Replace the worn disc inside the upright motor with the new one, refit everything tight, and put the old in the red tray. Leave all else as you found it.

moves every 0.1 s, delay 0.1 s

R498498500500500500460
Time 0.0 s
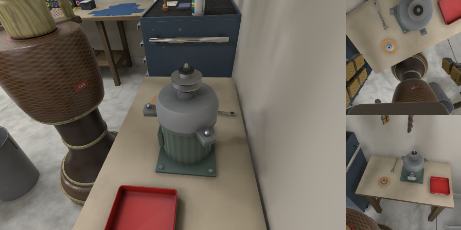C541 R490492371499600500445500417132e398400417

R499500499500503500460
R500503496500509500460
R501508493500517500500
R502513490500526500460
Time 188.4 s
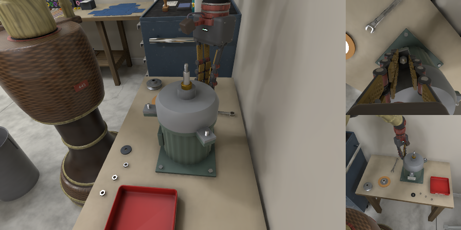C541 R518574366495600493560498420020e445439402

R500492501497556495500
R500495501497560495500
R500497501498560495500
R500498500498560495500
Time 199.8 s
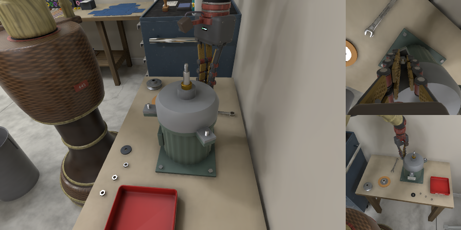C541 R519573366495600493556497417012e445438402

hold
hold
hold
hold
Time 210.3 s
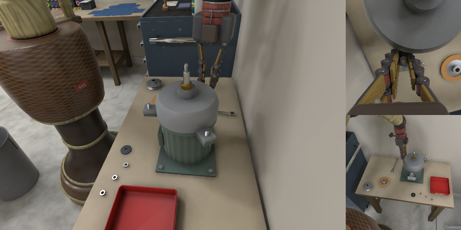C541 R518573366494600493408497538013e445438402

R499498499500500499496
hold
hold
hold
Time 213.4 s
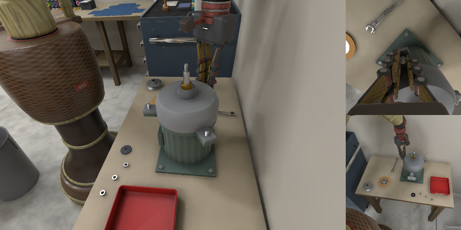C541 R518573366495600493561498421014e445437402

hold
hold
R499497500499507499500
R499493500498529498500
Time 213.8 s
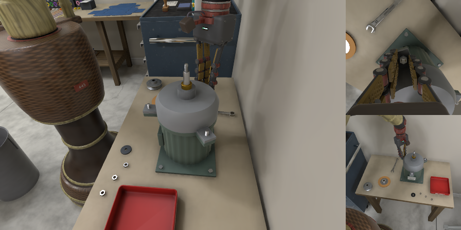C541 R518573366495600493558497419020e445437402

R499491501498549496500
R500493502498558496500
R499497502498560496500
R500499501497561496500
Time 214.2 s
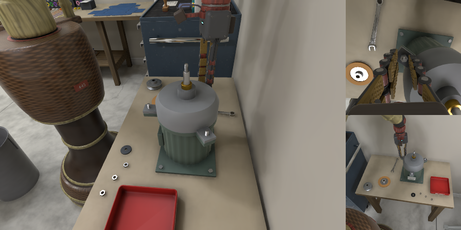C541 R519571367495600493496493400020e444436402

R499498500497561495500
R498498499497560495500
R498498499497560496500
R498498499497560496500
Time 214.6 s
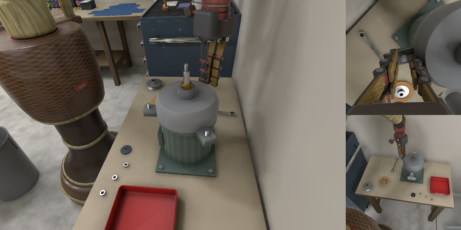C541 R519571367495600493421492440020e444437402

R497500499497560495500
R497503499497560495500
R498505499498553496489
R499503499499532497500
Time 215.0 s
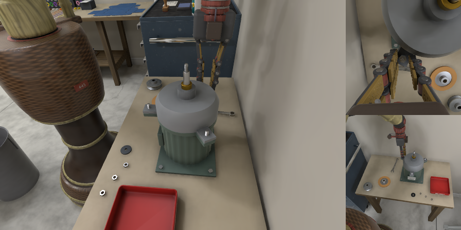C541 R518572366495600493402496521020e444437402

hold
hold
hold
hold
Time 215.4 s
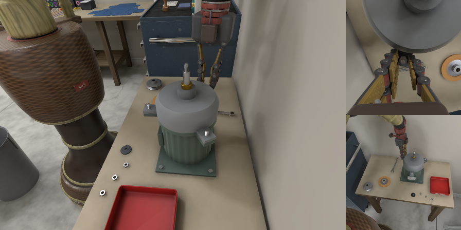C541 R518573366495600493408498539015e444438402

hold
hold
R499498499500500500497
R499498499500500500497
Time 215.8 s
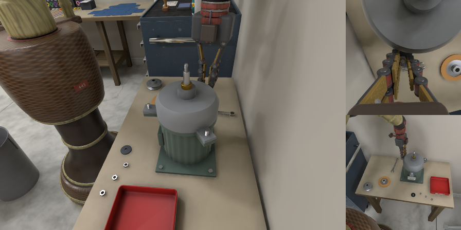C541 R518573366495600493408498538012e444438402

R499498499500494501500
R499498500500474502500
R499498500500456505500
R499497500500448507500
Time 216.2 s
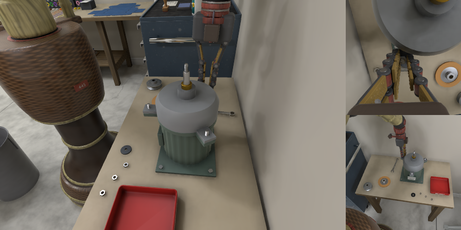C541 R518573366494600492401496516012e445438402

R500497500500446508500
R500498500502446508500
R499498500504447507500
R499498500505447507500
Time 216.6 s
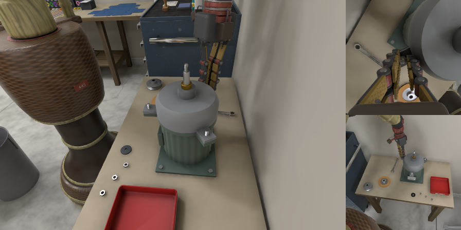C541 R518573366491599488420486442012e446439404

R499498500504447506500
R499498501504446506500
R498498501506446505500
R498498500507447503500
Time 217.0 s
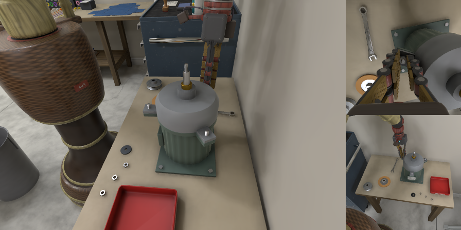C541 R519573366491599488484487402012e446439404

R498497500508453501500
R498496500505472500500
R498495500502490500500
R498496501
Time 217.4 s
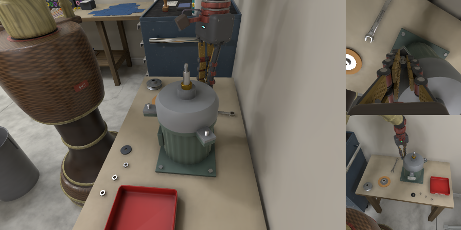C541 R519572366495600493537495407012e445437402

hold
hold
R499491502
R499485504
R499482509500501500500
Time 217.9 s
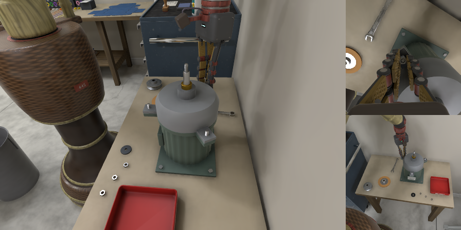C541 R519571366495600493537495407012e444436402

R496485514500502500500
R483490517501504499500
R468496518501507499500
R454507520501509499500
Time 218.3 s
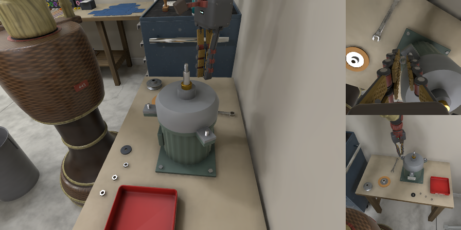C541 R517566372495600493534495406012e441431405

R449518523502511498500
R448530524502511498500
R451536522502511499500
R453539522502511499500
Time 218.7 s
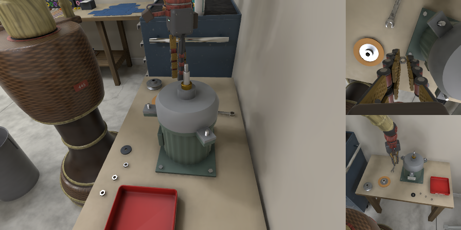C541 R497573381497600495520496402012e432425409

R453539522501511499500
R452539522501511499500
R452539522502510499500e507514497
R454538521502510499500e509518495
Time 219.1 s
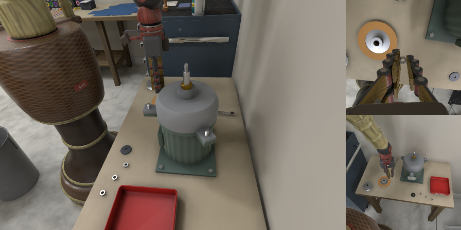C541 R477590390498600497504497400012e431428409

R458538519502509499500e511521495
R470536513501507499500e514525494
R484532507
R494524503
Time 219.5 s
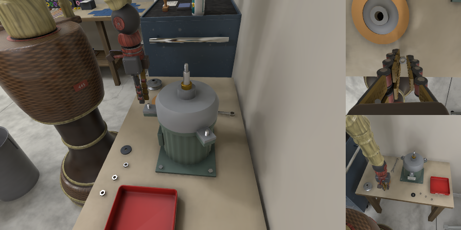C541 R461606398500600500491500400012e435436408

R497514501
R499505499
hold
hold
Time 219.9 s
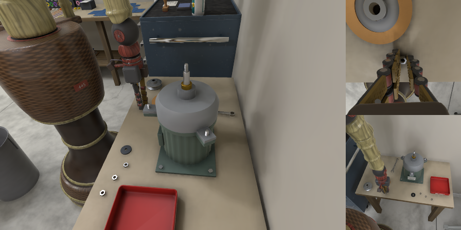C541 R460613399500600500491500400012e439441407

R499499500
hold
hold
hold
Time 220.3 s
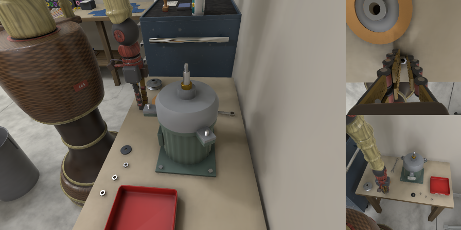C541 R460613399500600500491500400012e439441407

R499498500
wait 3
R499498500500500500508
hold
hold
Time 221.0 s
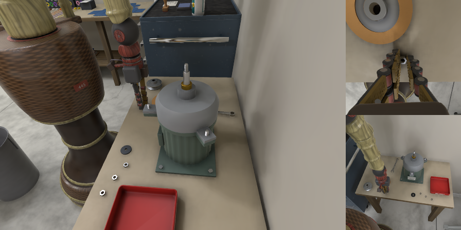C541 R460613399500600500491500400012e439441407

hold
hold
hold
hold
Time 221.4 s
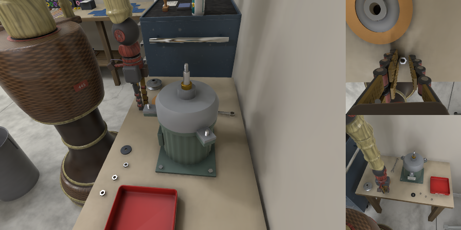C541 R460613399500600500491500400020e439441407

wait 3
R499499499
hold
hold
R499498500
R499492500
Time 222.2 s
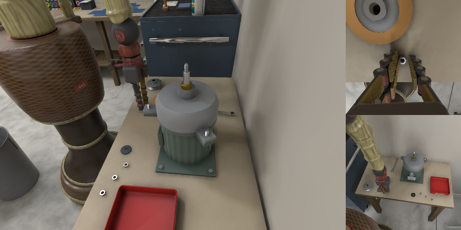C541 R460613399500600500491500400020e439441407

R499482499500500499538
R499466499500496499500
R498452499500492500500
R499441500500489500500
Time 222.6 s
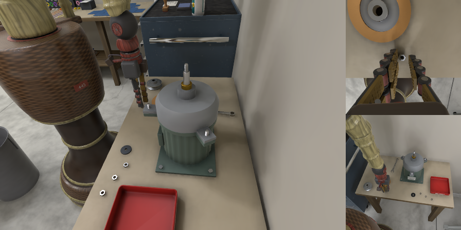C541 R460606399500600500493500400020e435435408

R499436500500488501500
R499434500500487501500
R499434500501486501500
R499434499501486501500
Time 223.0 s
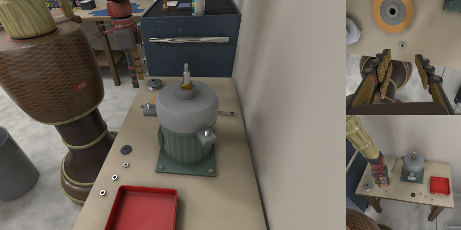C541 R460581399501600499509499400050e418416414

R500434499500487501500
R500435498500487501500
R503437495500486500500
R510445486500485500500
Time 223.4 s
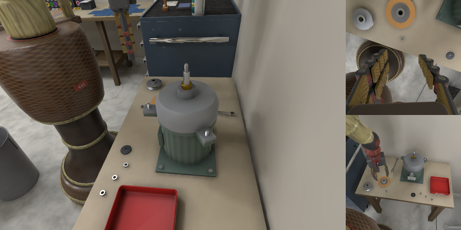C541 R460554399500600500529500404058e399403422

R519456475500485501500
R529473463500485501500
R537486455500485501500
R540494451500486501500
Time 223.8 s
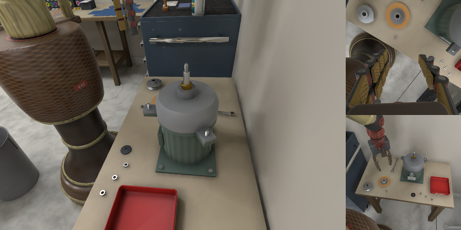C541 R467536390501600500548500412058e394399421

R540497450500487500500
R538498450499487499500
R538498450499487499500
R538499451499487499500
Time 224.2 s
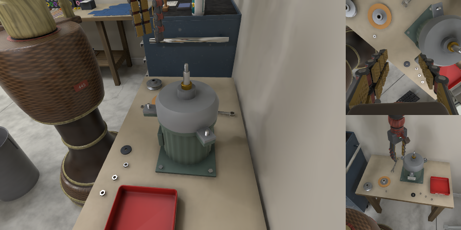C541 R484535369499600501565501424058e409406410

R536503453499488499500
R530507462499490499500
R522510472499492499500
R511513485
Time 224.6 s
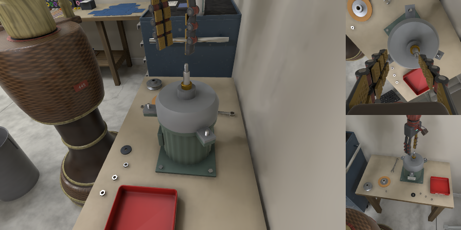C541 R500537350499600501577501436058e422416398

R503514494
R499509499499500499500
hold
R499499500
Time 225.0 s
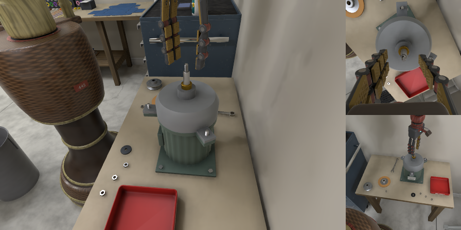C541 R503543346500600501579501439058e426420395

hold
hold
hold
R499504499
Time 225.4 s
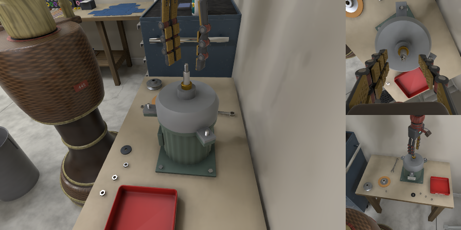C541 R503543346500600500579500439058e426420395

R498512499
R498521500
R499526500
R498529500
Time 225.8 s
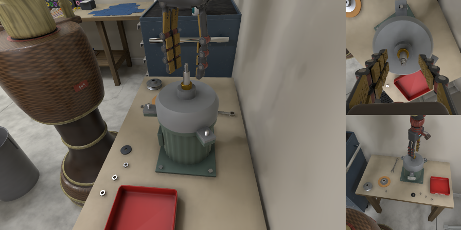C541 R503549346500600500579500439058e427422394

R498527500
R498519500
R499512500
R498505500
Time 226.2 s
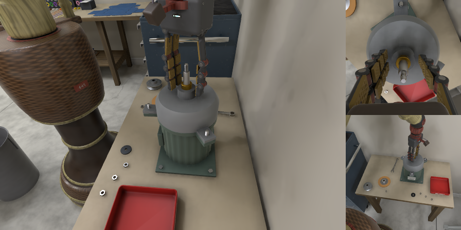C541 R503560346500600500579500439058e431427392

hold
hold
R499498500500500500478
hold
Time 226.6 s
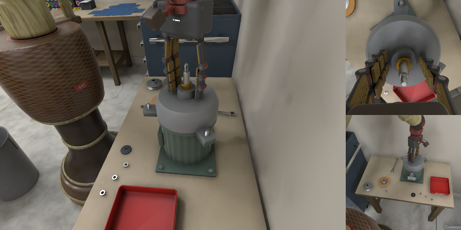C541 R503561346500600500579500439058e431428391

hold
hold
hold
hold
